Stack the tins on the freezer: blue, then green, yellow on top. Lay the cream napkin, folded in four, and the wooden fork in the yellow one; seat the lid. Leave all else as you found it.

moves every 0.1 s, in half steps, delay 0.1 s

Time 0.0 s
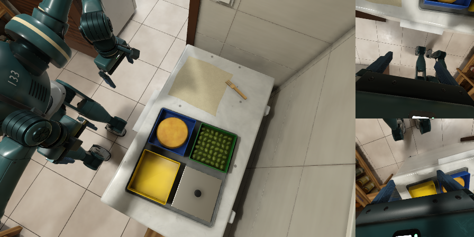C572 R424640273500600499548500588110e387603210 L451642340500600500453500412110e430581412

hold
R500494500 L500494500
R500482500e500482500 L500482500e500482500
R500464500e500464500 L500464500e500464500
R500450500e500452500 L500450500e500452500
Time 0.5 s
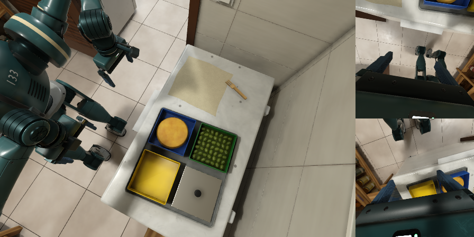C572 R424637272500600499548501588110e387602211 L451639340500600500453500412110e430580412

R500446500e499450502 L500446500e498452499
R500450500e499454502 L500450500e498454499
R500456500e500458500 L500456500e500458500
R500462500e500460500 L500462500e502458501
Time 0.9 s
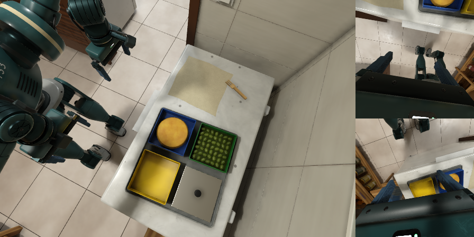C572 R424626272500600500548500588110e387592211 L451629340500600500453500412110e430570412

R500472500e501464498 L500472500e504460501
R500488500
L500498500
hold
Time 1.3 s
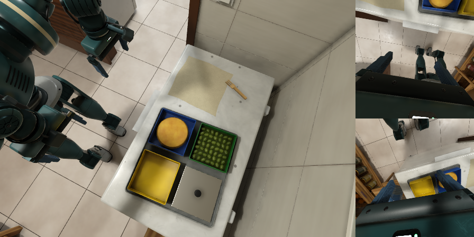C572 R424622273500600499548501588110e388585210 L451624340500600500453500412110e430562412

hold
hold
hold
L499500497497498501500
L497500493493496503500
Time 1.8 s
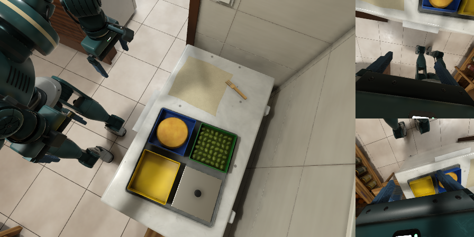C572 R424622272500600499548500588110e388585210 L451624340500600500453500412110e430563412

L492500487488492507500e495504508
L489498481482486510500e491506511
L487498472474480514500e489512517
L485494464467474517500e490520522
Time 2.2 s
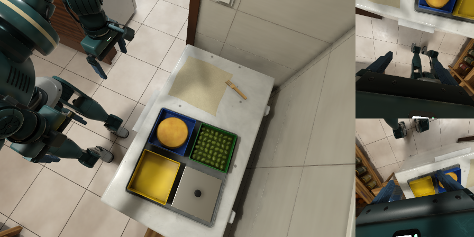C572 R424622272500600499548500588110e388585210 L450624338496600492458491409110e429564414

L485488457462470521500e489522524
L486478448456466526500e488526526
L488468442451460530500e487532527
L493456438445456536500e487538530
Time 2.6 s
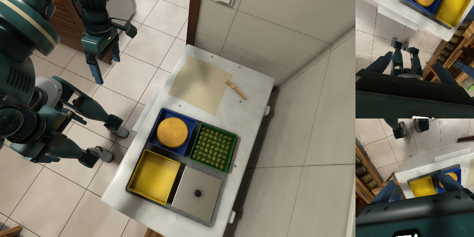C572 R424622272500600500548500588110e388585210 L447621329486592464482462409110e427568418

L501444436442452541500e489542531
L513430439439448549500e490548529
L527418444437446556500e494556527
L542410454435444563500e496558524
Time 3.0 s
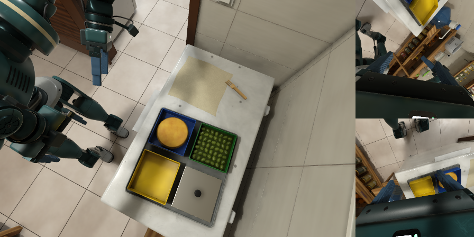C572 R424622273500600500548500588110e388585210 L447610316483564426526430433110e424576425

L558406466435444570500e498558521
L574410482435444577500e502562516
L589422496435446584500e508568510
L599440505437450588500
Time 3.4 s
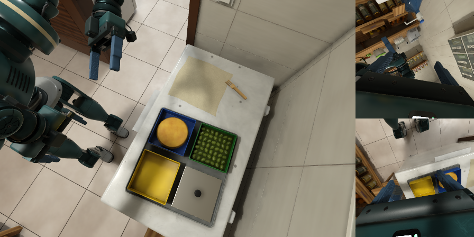C572 R424622272500600500548500588110e388586210 L459592308499517402578439489110e424588429

L605464514441452593500
R500500500 L609494516447454599500
L604522516452458602500
L598552512459462602500e536552478
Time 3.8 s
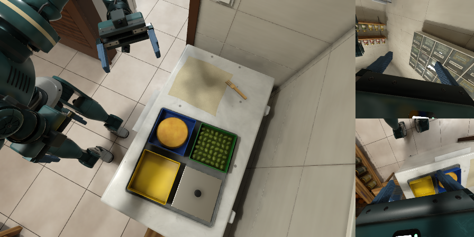C572 R424621272500600499548500588110e388585210 L482584311539486409591516537110e429605427

L582576506467464601500
L563594498477466600500
L540614493487470597500e536532466
L520620492497472592500e536518466
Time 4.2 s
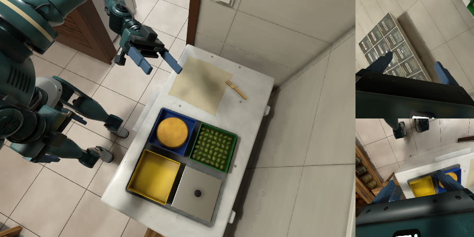C572 R424621273500600499548501588110e388585210 L497598312564502423552573545110e435612423

L500622493507474588500e537516462
L479620496516476582500e536510464
L463612502523480575500e533502464
L453598510527482568500e531496468
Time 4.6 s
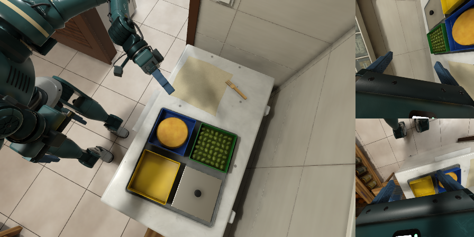C572 R424621273500600499548501588110e388585210 L497623310562546437489585551110e443615415

L446586517530486563500e528494468
L440572525535488556500e526494467
L437556530536492550500e523490472
L439542534536494543500e521484475
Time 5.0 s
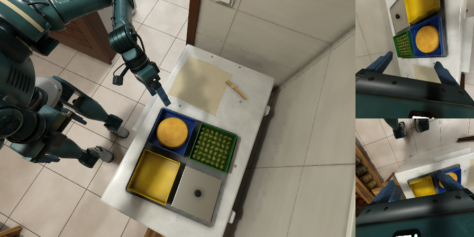C572 R424621272500600499548501588110e388585210 L486642313539581457449559563110e448614409

L444530535535494537500e519484479
L450520536532496531500e516486475
L456512534530498527500e513488484
L463506531526498522500e512488482
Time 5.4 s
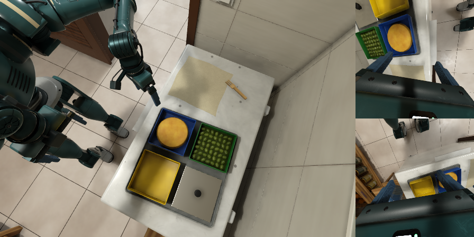C572 R424621272500600499548501588110e388585210 L474649321516597480434525571110e452611404

L471502526522500517500e510488485
L477500521517500514500e507492490
L483498515512500510500e504494493
L489498510507500507500
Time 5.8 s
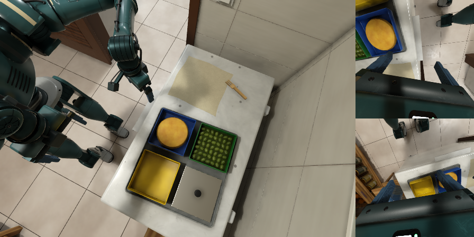C572 R424621272500600499548500588110e388585210 L468649326503600497431504573110e454609401

L497500505
hold
hold
R503512481500518500460e481486485 L500500500500500500460
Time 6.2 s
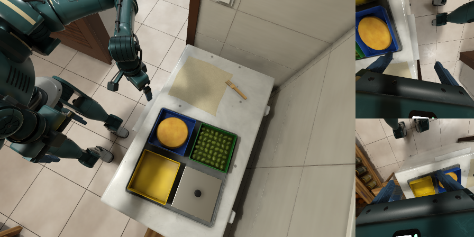C572 R424621272500600499548501588110e388585210 L466649328500600500431500573110e454609401

R507526457500538500460e467484474 L500500500500500500460
R510538434500556500460 L500500500500500500460
R510546423500568500460
R513548415500574500460
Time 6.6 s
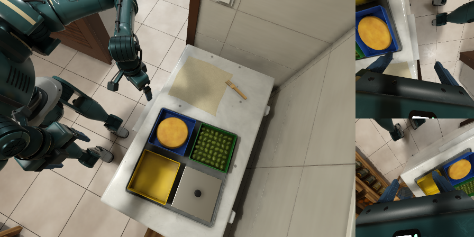C572 R426627263500600500572501569083e382584206 L466649328500600500431500573110e454609401

R513548415500576500460 L500500500501500498460
R513548415500576500460 L500500500501500498460
R513550415500574500460 L498500499500500500467
R514550413500574500466
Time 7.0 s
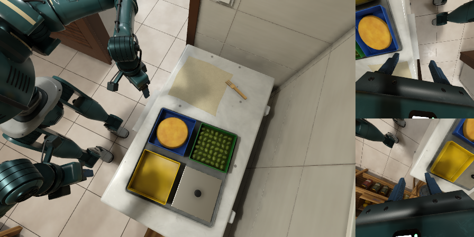C572 R428638245499600500598501521047e373590197 L466649328500600500431500573075e454609401

R514550413498574499500e465520477 L500500500
R513548415498574499500e467516481
R512546417499574497500e470524483
R511544426500566500500e480532487
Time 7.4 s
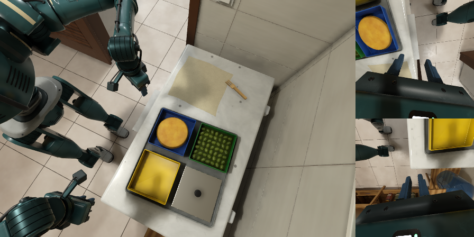C572 R431649225500600500592500462018e365596192 L466649328500600500431500573055e454609401

R510538434500556500500e487526491
R507528452500542500500e487510494
R505518467498528499500e491504496
R504508483498516499500e498506499
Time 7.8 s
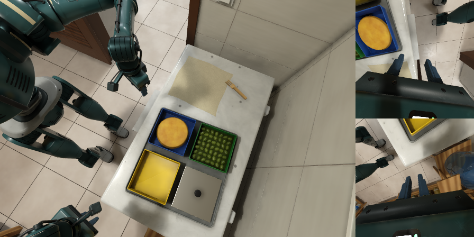C572 R433655215500600500576500435018e362599190 L466649328500600500431500573055e454609401

Re500500500
hold
hold
hold
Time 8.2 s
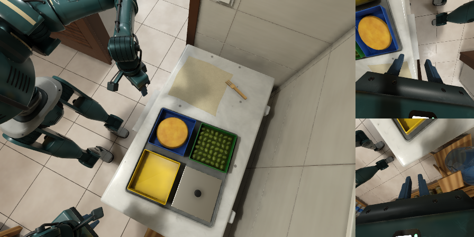C572 R433656214500600500573500432018e362599190 L466649328500600500431500573055e454609401

hold
B501501501
B504505505
B507511512
B511517519
B515522524
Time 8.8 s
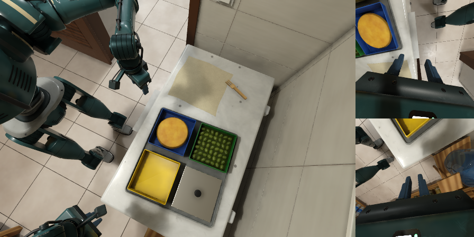C572 R437656216500600500574500433018e366599191 L468649330500600500430500572055e455609403

B518527529
B521531533
B523535536
B524537539
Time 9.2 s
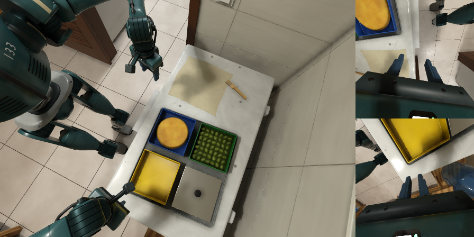C572 R456656229500600500580500439018e388599200 L478649346500600500425500566055e459609418

B524538540
B525538541
B525538540
B523536539
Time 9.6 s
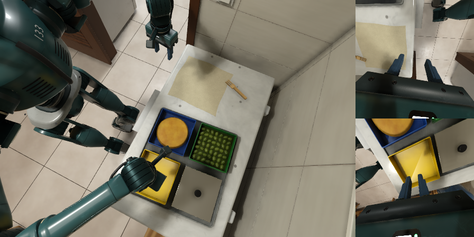C572 R482656252500600500586500449018e418599214 L490649371500600500418500557055e463609439

B522534536
B520530533
B517526528
B514521523
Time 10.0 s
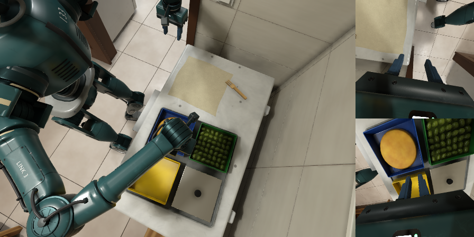C572 R503656275500600500591500458018e443599231 L499649394500600500412500547055e465609459

B511516517
B507510512
B503505505
hold
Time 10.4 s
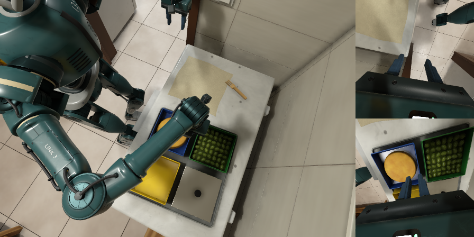C572 R513656288500600500593500463018e456599240 L503649406500600500410500543055e464609470

hold
hold
hold
R513520494
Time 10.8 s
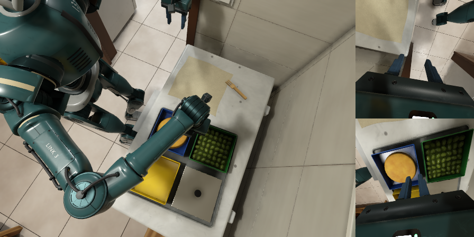C572 R513656288500600500593500464018e456599240 L502649406500600500409500542055e464609470

R527538489
R536552485
R537552484500498500500
R530544486
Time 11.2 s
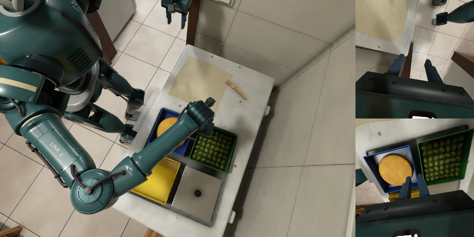C572 R518662286500600500593500464018e458602242 L502649406500600500409500542055e464609470

R520530492
R512516496
hold
hold
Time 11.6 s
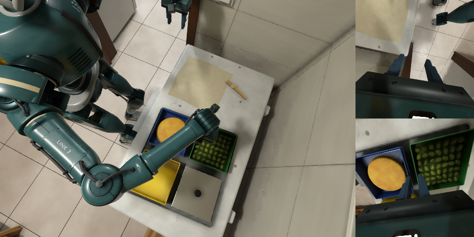C572 R523669284500600500593500464018e460606244 L502649406500600500409500542055e464609470

hold
R500500500
R500504500
R498524496500502500500
R498548492500504500500
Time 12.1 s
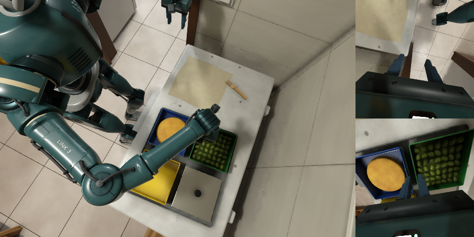C572 R523670284500600500593500464018e460606244 L502649406500600500409500542055e464609470

R500560493
R501556496
R498548499
R500540500
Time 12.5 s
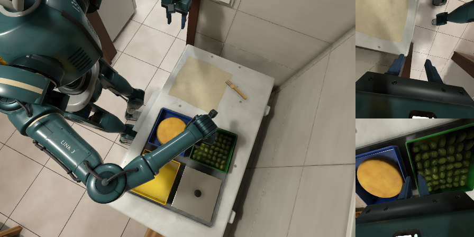C572 R523680283500600500593500463018e460611245 L502649406500600500409500542055e464609470

R500522500
R500508500
hold
R500500500500502500500
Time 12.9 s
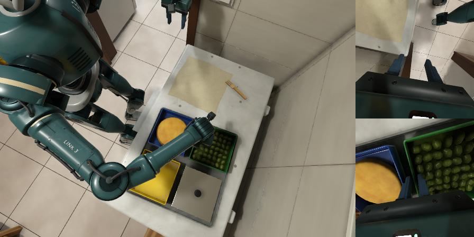C572 R523686283500600500593500463018e460613245 L502649406500600500409500542055e464609470

hold
hold
R500500500500500500482
hold
hold
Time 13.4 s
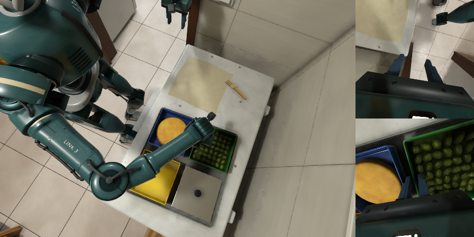C572 R523686283500600500592500462013e460613246 L502649406500600500409500542055e464609470

hold
R500496500
R500478500
R500458500
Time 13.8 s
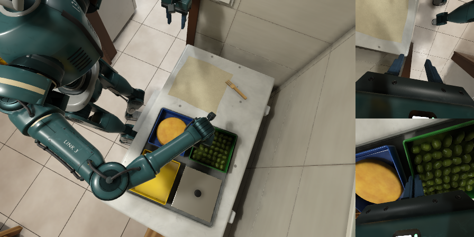C572 R523686283500600500592500462003e460613246 L502649406500600500409500542055e464609470

R502438501499500497500
R496430502
R480434506
R458448509
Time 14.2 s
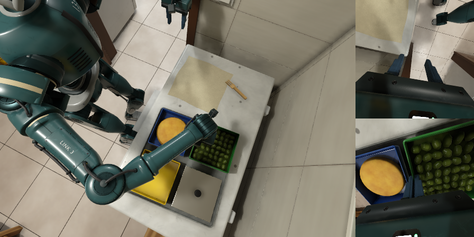C572 R522675283500600500592500462003e460609244 L503649406500600500409500542055e464609470

R436472513e469480467
R422490516500498500500e464484464
R416498519
R416500519500498500500
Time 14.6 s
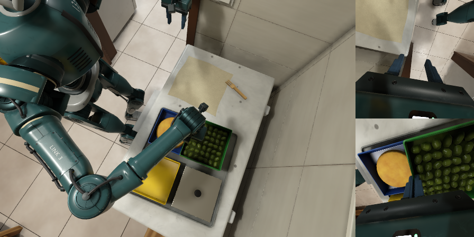C572 R510668285500600500593500462003e453604238 L502649406500600500409500542055e464609470

R416500519
R416500519
R422500516500498500500
R432500513
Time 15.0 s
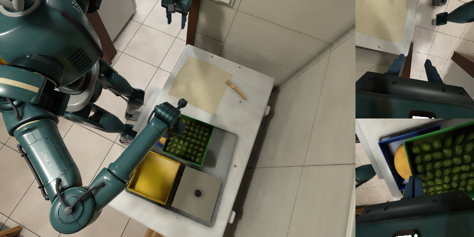C572 R493669289500600500593500463003e446604232 L502649406500600500409500542055e464609470

R450500510
R467500510
R485500505
R494498501
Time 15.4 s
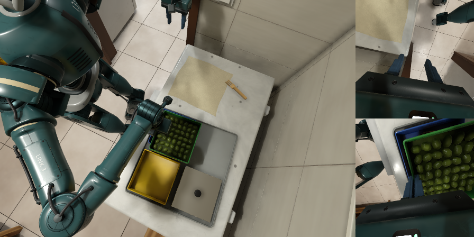C572 R482669292499600500593501464003e442605229 L502649406500600500409500542055e464609470

R498498499499500497500
hold
hold
hold
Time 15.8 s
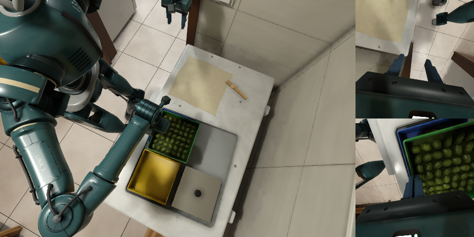C572 R481669292500600500593500464003e441605229 L502649406500600500409500542055e464609470

R497500515494500494500
R495504530488500492500
R491506539486500493500
R493508536487502494500
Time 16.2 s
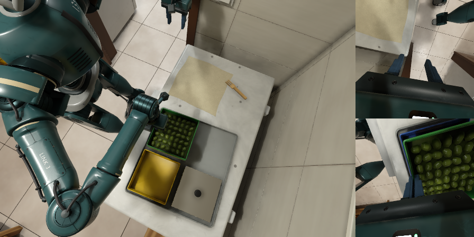C572 R480670296502600495593496464003e445605231 L502649406500600500409500542055e464609470

R496510521e527496520
R498512506498500496500
R500508500
R499504502
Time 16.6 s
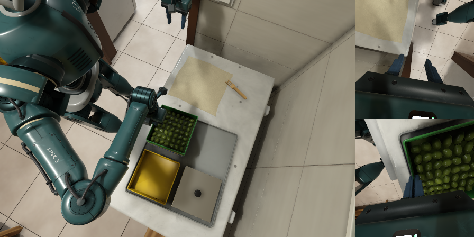C572 R479673299504599491593493463003e451605236 L502649406500600500409500542055e465609470

R499500504
R496498509
R495498511
R495498511
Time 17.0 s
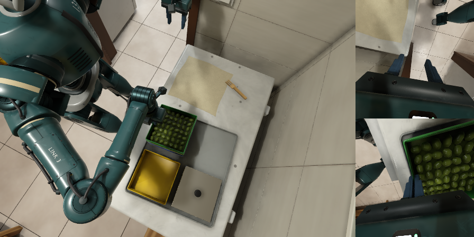C572 R479673301504599491593492463003e451606236 L502649406500600500409500542055e465609470

R498500506503500499500
R499502502506500502500
R501504498509500504500
R502504497508500503500
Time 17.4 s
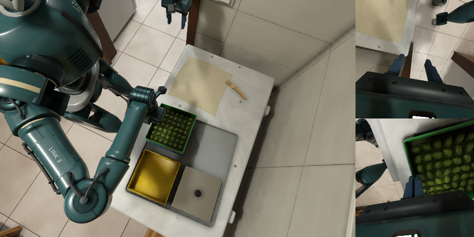C572 R478674302503600495593496463003e451607235 L502649406500600500409500542055e464609470

R502504497506500502500
R502504497506500499500
hold
R501498498501500498500
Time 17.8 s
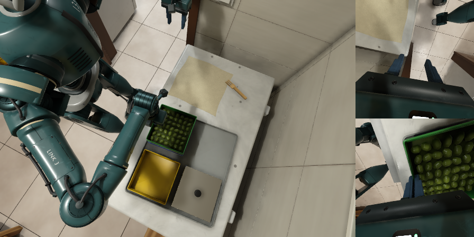C572 R479675301501600499593499463003e449608234 L502649406500600500409500542055e464609470

hold
hold
R500500500500500500515
hold
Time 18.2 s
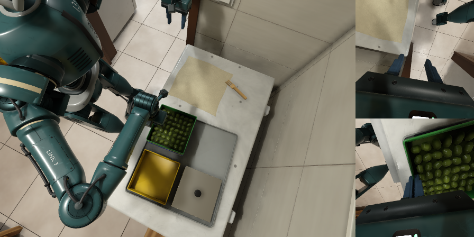C572 R479675301501600500593499463003e448608234 L502649406500600500409500542055e464609470

hold
hold
R498498499
R498478496
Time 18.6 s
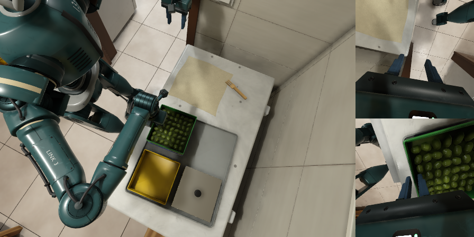C572 R479675301501600500593499463018e448608234 L502649406500600500409500542055e464609470

R497456491
R488448468
R476456441
R467474419500498500500
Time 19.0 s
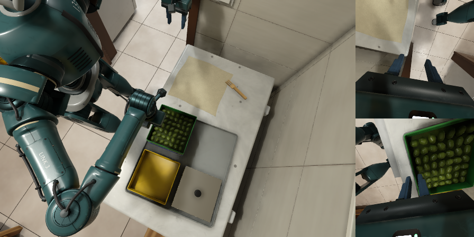C572 R476666294501600500593499463018e441604229 L503649407500600500409500542055e464609470

R465490408
R463500404
R462500405499498502500
R463500406
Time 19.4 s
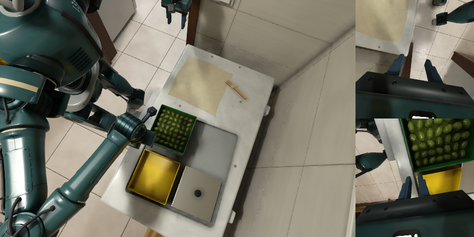C572 R469665277501600500593499464018e423604221 L502649406500600500409500542055e464609470

R464500409
R467502419
R473504432500498500500
R482508450
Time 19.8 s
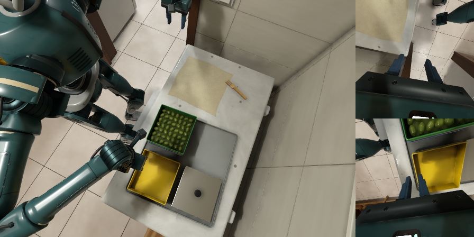C572 R462665259500600500594500465018e401605218 L502649406500600500409500542055e464609470

R489510466
R494508484
R497504493
hold
